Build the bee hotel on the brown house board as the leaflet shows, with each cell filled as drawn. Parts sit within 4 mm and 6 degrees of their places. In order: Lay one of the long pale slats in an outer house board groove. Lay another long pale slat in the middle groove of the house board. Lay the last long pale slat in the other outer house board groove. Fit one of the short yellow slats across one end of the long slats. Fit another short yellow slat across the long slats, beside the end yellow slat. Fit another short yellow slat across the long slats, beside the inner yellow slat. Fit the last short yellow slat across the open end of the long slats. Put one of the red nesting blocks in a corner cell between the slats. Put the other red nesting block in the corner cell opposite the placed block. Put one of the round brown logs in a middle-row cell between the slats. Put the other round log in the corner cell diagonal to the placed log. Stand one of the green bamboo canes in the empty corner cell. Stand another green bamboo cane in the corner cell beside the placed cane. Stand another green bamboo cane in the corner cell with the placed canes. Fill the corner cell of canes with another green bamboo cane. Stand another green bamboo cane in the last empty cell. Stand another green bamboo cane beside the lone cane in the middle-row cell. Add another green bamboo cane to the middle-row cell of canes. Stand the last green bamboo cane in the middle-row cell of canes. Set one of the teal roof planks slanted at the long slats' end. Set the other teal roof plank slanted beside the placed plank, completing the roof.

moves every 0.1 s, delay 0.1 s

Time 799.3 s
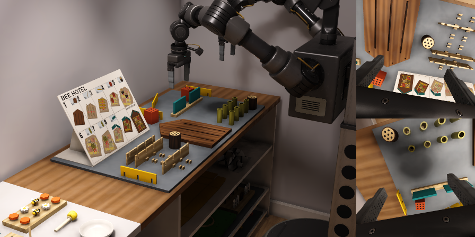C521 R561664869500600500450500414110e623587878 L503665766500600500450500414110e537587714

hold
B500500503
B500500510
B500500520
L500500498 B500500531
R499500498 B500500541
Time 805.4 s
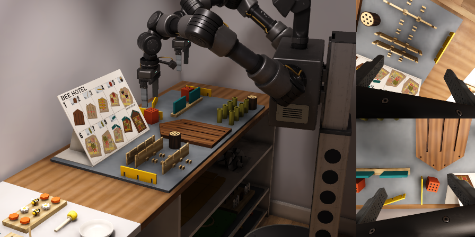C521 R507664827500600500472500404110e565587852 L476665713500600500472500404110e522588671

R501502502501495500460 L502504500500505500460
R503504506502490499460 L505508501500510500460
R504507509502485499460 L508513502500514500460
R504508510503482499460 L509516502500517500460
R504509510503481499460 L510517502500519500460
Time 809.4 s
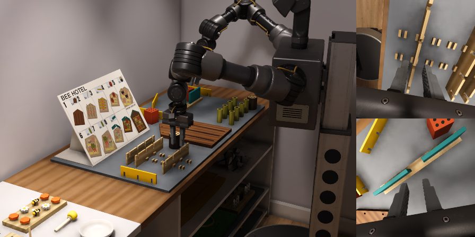C521 R521697866475595521576506565026e580605885 L501711718500600500412500548026e510612664

R504509509503480499500
R504509510503481499500
R503508508503484499500 L500500500
R503506506502487499500e509510509
R502503503501492499500e506509507
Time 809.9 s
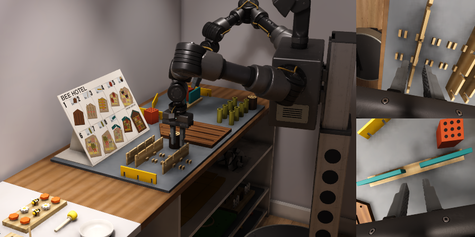C521 R523701870470594517552501586026e586612892 L501711718500600500412500548026e510612664

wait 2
R500500500
hold
L500504500
L500511501
L500518501
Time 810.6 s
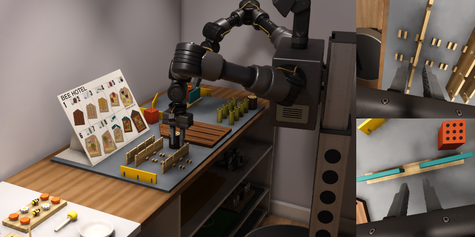C521 R523702870470594516548500588026e588614894 L501711718500600500412500548026e510612664

L500522501
L500522500
L500521500
L500516500
L500508500
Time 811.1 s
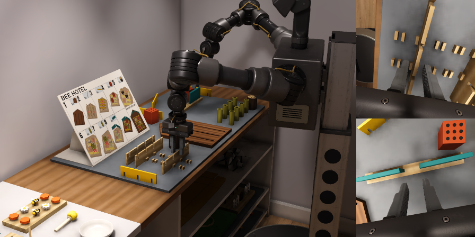C521 R523702870470594516548500588026e588614894 L501721718500600500412500548026e507620666

hold
hold
hold
L500499500500500500474
hold
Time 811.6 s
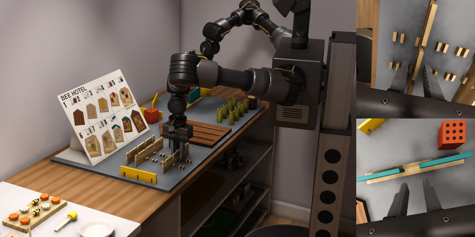C521 R523702870470594516548500588026e588614894 L501723718500600500412500548026e506621666

hold
hold
hold
hold
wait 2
L500488500
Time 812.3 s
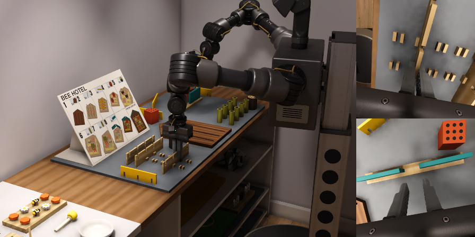C521 R523702870470594516548500588026e588614894 L501723718500600500412500548005e506621666

L501475501500501500500
L503461507500504500500
L506457514500508500500e509467509
L509465524500513500500
L512479531499517500500
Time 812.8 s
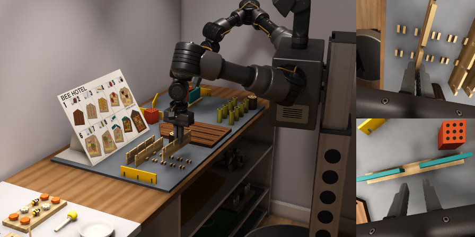C521 R523702870470594516548500588026e588614894 L502708721500600500416500554005e509612666

L514491534499519500500
L513496535500519500500
L513498535501519499500
L514498535501519500500
L514498535500520500500e501495536
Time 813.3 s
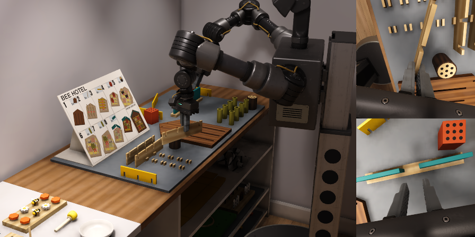C521 R523702870470594516548500588026e588614894 L510704740500600500440500580005e508606685

L514498535500520500500e503494537
L513498535500520500500e504495536
L513498535501519500500e504497534
L514498534501519500500
L514498535500519500500
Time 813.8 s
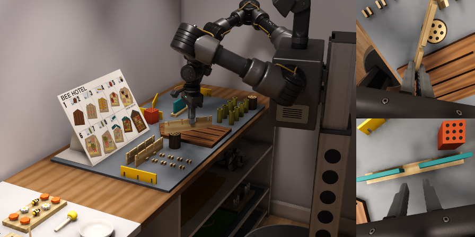C521 R523702870470594516548500588026e588614894 L516703756500600500467500594005e510604700

L514498534500519500500
L513498535500519500500
L513498535501520500500
L513498534500519500500
L514498534500519500500e515497534
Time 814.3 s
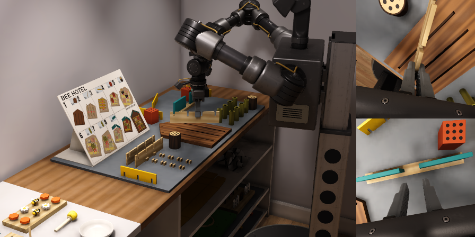C521 R523702871470594516548500588026e588614894 L523702773500600500500500600005e514604717

L514498535500519500500e517496534
L514498535501520500500
L513500534501519500500
L512507533501518500500
L512515531500517500500
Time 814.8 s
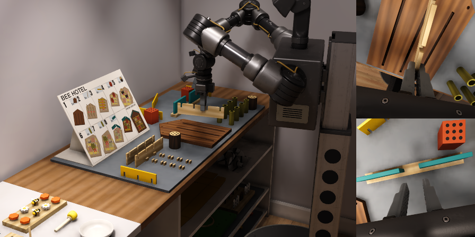C521 R523702871470594516548500588026e588614894 L530702790500600500533500594005e522603733

L509525523500513500500
L506531514500508501500
L502533505
L500529501501501500500
L500517500
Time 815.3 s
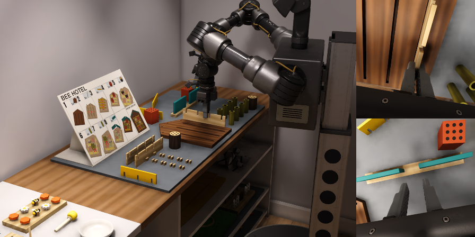C521 R523702871470594516548500588026e588614894 L533715799500600500548500588005e525612746

hold
hold
L500499499
hold
hold
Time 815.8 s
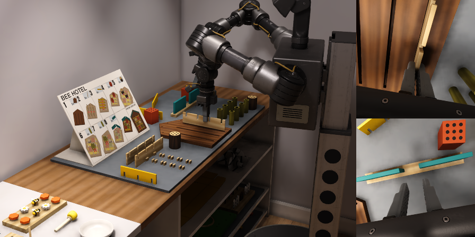C521 R523702871470594516548500588026e588614894 L533718799500600500548500588005e524616746

L500502500
L500504501
L500507501
L499507500500499500500
L500507500e497510501
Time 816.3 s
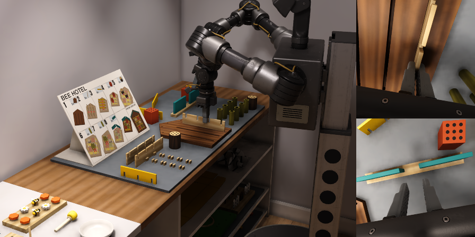C521 R523702871470594516548500588026e588614894 L533720799500600500548500588005e524617746

L500505500e496511500
Le497507499
hold
hold
hold
L500500499500500500521
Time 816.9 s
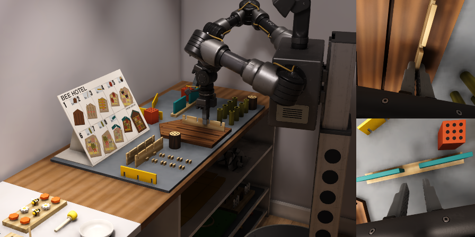C521 R523702870470594516548500588026e588614894 L533722799500600500547500588005e523620746

hold
hold
hold
hold
hold
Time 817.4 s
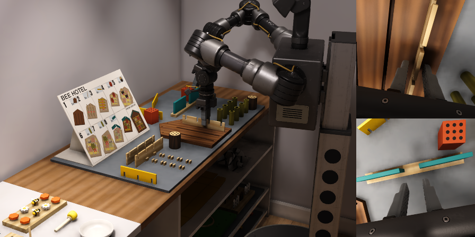C521 R523702870470594516548500588026e588614894 L533722799500600500547500588026e523620746

hold
hold
hold
L500487500
L500474500
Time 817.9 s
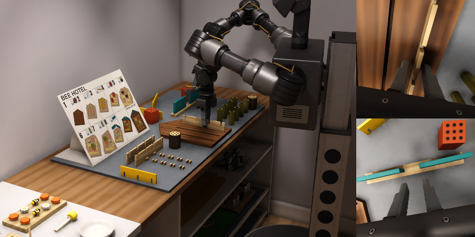C521 R523702870470594516548500588026e588614894 L533722799500600500547500588026e523620746

L499458499
L498452496500498500500
L490456488500492500500
L482469478500485500500
L476486472499482500500
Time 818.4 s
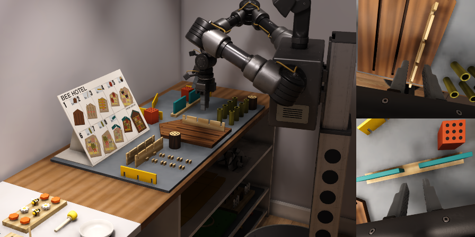C521 R523702871470594516548500588026e588614894 L530702796500600501541500591026e524608740

L475497470499481500500
L475504471500481499500
L476505471500480500500e484504472
L475506471500480500500e487502473
L475506470500481500500e488503473
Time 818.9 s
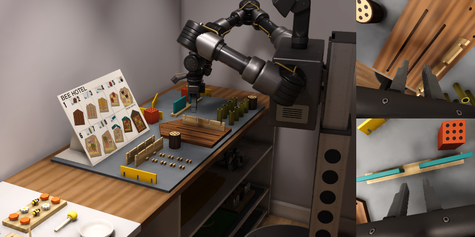C521 R523702870470594516548500588026e588614894 L516701780500600500505500600026e514607723

L475506471500481500500e487507472
L475505471500481500500e488507472
L475505470499480500500
L476505470499481500500
L476505471500481500500
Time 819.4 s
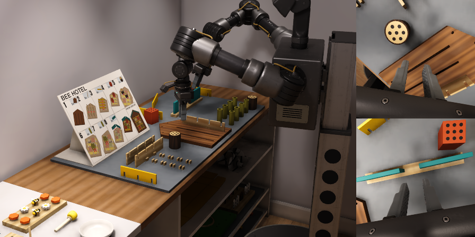C521 R523702870470594516548500588026e588614894 L505704767500600500475500597026e510610712

L475505471500480500500
L475506471500480500500
L475506470500480500500
L475505471500481501500
L475505471500481501500
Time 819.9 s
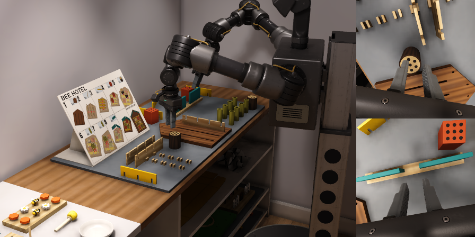C521 R523702870470594516548500588026e588614894 L493707753500600500444500583026e506614698

L475505471500481500500
L475505471500481500500e499504480
L475505471500481500500
L476505472499481500500
L480504475499484500500
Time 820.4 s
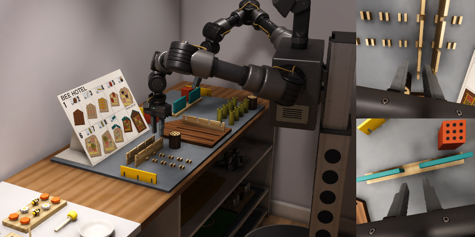C521 R523702870470594516548500588026e588614894 L480709739500600501420500560026e505617687

L485503481500488500500
L491502490500493501500
hold
L500500500
L501499500500500500500
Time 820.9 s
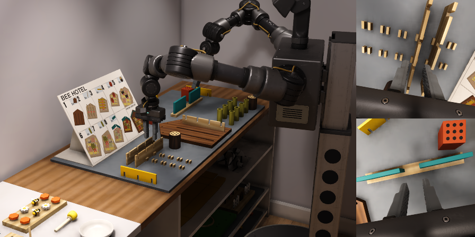C521 R523702870470594516548500588026e588614894 L475711732500600500412500548026e504619683

hold
L500504500
L500511501
L500518501
L500522501
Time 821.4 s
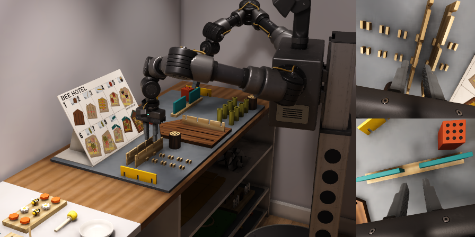C521 R523702870470594516548500588026e588614894 L475713732500600500412500547026e504620683

L500522500
L501521500
L500516500
hold
hold
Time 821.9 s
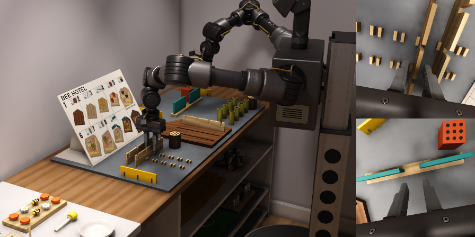C521 R523702870470594516548500588026e588614894 L475723732500600500412500547026e502627684

hold
hold
hold
L500500500500500500474
hold
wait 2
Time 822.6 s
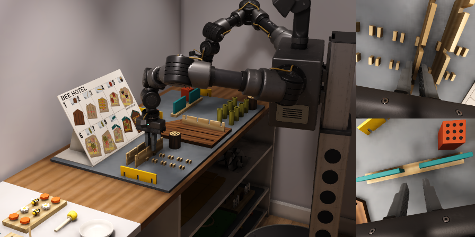C521 R523702870470594516548500588026e588614894 L475723732500600500412500548006e502627684

hold
hold
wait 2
L500488500
L500474500
L500458500e507470497
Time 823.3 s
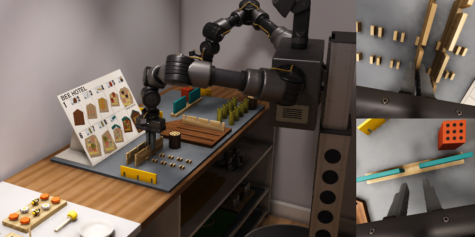C521 R523702870470594516548500588026e588614894 L475720732500600500412500548005e502627684

L503450501500501500500
L508451507500506500500
L514461515500512499500
L518477520500517499500
L521491523500519500500
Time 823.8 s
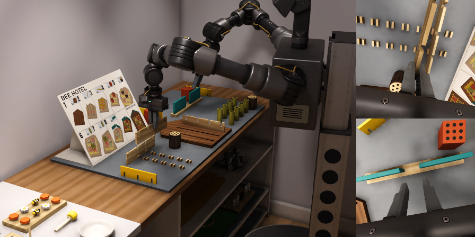C521 R523702870470594516548500588026e588614894 L478699736500600500418500557005e506612683

L522501523500519500500
L522504523500519500500
L522505523500519500500
L522505524500520500500e502496520
L522505524500520500500
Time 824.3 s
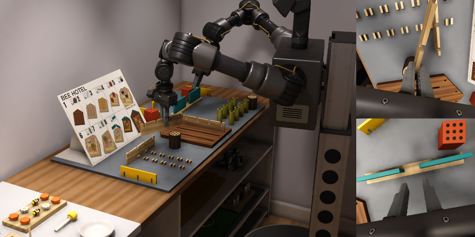C521 R523702870470594516548500588026e588614894 L489699747500600500441500580005e507610691

L522505523500519500500
L522505523500519500500
L522505523500519499500
L522505523500519499500
L522505523501519500500
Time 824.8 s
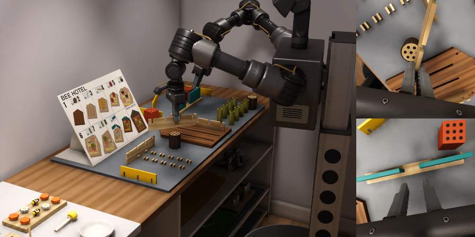C521 R523702870470594516548500588026e588614894 L500702759500600500471500596005e508609701

L523505523501520500500
L522505523500520500500
L522505523500519500500
L522505524500519500500e508498527
L522505524500519500500
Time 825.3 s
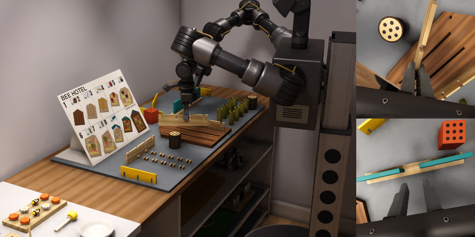C521 R523702870470594516548500588026e588614894 L511705771500600500504500600005e510610713

L522505523500519500500
L522505523501520500500
L522506523501519500500
L520513522500518500500
L518520519500516500500
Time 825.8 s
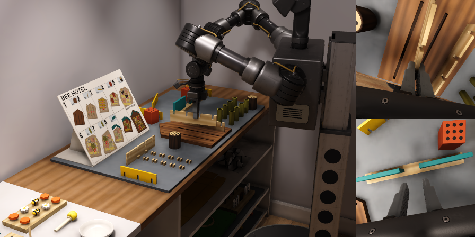C521 R523702870470594516548500588026e588614894 L522708782500600500536500593005e514610726

L512525512500510500500
L505525505
L501518500500501500500
hold
hold
